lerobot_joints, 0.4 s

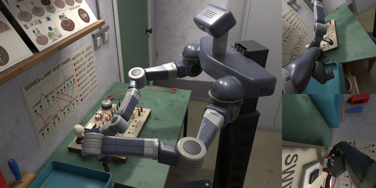R joints -5 81 -107 55 31 -71 41, 663 -22 46, 32 -65 -69, 90 44 1, 0, tips 14 38 106, 18 57 108, 6 45 62, -10 43 56, -22 42 51. L joints 44 88 -80 52 119 -94 -83, 554 259 159, 0 0 -100, 8 100 0, 10, tips 18 -30 106, 18 -65 108, 6 -44 75, -10 -40 66, -21 -39 59. Torso joints 572. Base. Camera 475 969 874, -8 -86 -50, -99 12 -5
{"right_j1.pos": -4.8, "right_j2.pos": 80.9, "right_j3.pos": -107.3, "right_j4.pos": 55.4, "right_j5.pos": 31.4, "right_j6.pos": -70.6, "right_j7.pos": 41.3, "right_grip.pos": 0, "right_thumb_x.pos": 13.7, "right_thumb_y.pos": 37.6, "right_thumb_z.pos": 105.6, "right_index_x.pos": 18.4, "right_index_y.pos": 57.2, "right_index_z.pos": 108.2, "right_middle_x.pos": 6.4, "right_middle_y.pos": 45.1, "right_middle_z.pos": 62.4, "right_ring_x.pos": -9.8, "right_ring_y.pos": 42.8, "right_ring_z.pos": 55.9, "right_little_x.pos": -22.0, "right_little_y.pos": 42.0, "right_little_z.pos": 51.1, "left_j1.pos": 43.6, "left_j2.pos": 87.9, "left_j3.pos": -79.6, "left_j4.pos": 52.2, "left_j5.pos": 119.0, "left_j6.pos": -93.6, "left_j7.pos": -83.4, "left_grip.pos": 10, "left_thumb_x.pos": 17.8, "left_thumb_y.pos": -29.8, "left_thumb_z.pos": 106.1, "left_index_x.pos": 17.7, "left_index_y.pos": -64.9, "left_index_z.pos": 107.6, "left_middle_x.pos": 5.9, "left_middle_y.pos": -43.9, "left_middle_z.pos": 74.5, "left_ring_x.pos": -9.7, "left_ring_y.pos": -39.9, "left_ring_z.pos": 66.1, "left_little_x.pos": -21.3, "left_little_y.pos": -38.7, "left_little_z.pos": 59.2, "t1.pos": 572.3, "forward.pos": 0.0, "left.pos": 0.0, "turn_left.pos": 0.0}

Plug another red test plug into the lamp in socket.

{"right_j1.pos": -4.7, "right_j2.pos": 80.0, "right_j3.pos": -107.6, "right_j4.pos": 55.7, "right_j5.pos": 31.2, "right_j6.pos": -69.5, "right_j7.pos": 41.6, "right_grip.pos": 0, "right_thumb_x.pos": 20.5, "right_thumb_y.pos": 57.6, "right_thumb_z.pos": 93.0, "right_index_x.pos": 23.4, "right_index_y.pos": 36.9, "right_index_z.pos": 94.3, "right_middle_x.pos": 6.4, "right_middle_y.pos": 45.1, "right_middle_z.pos": 62.3, "right_ring_x.pos": -9.9, "right_ring_y.pos": 42.9, "right_ring_z.pos": 55.5, "right_little_x.pos": -21.5, "right_little_y.pos": 41.6, "right_little_z.pos": 51.1, "left_j1.pos": 43.6, "left_j2.pos": 88.0, "left_j3.pos": -79.6, "left_j4.pos": 52.1, "left_j5.pos": 119.1, "left_j6.pos": -93.7, "left_j7.pos": -83.4, "left_grip.pos": 10, "left_thumb_x.pos": 17.8, "left_thumb_y.pos": -29.8, "left_thumb_z.pos": 106.2, "left_index_x.pos": 17.7, "left_index_y.pos": -64.8, "left_index_z.pos": 107.5, "left_middle_x.pos": 5.6, "left_middle_y.pos": -43.4, "left_middle_z.pos": 75.2, "left_ring_x.pos": -9.7, "left_ring_y.pos": -40.0, "left_ring_z.pos": 66.2, "left_little_x.pos": -20.9, "left_little_y.pos": -39.2, "left_little_z.pos": 58.8, "t1.pos": 572.0, "forward.pos": -0.2, "left.pos": 0.1, "turn_left.pos": 0.0}
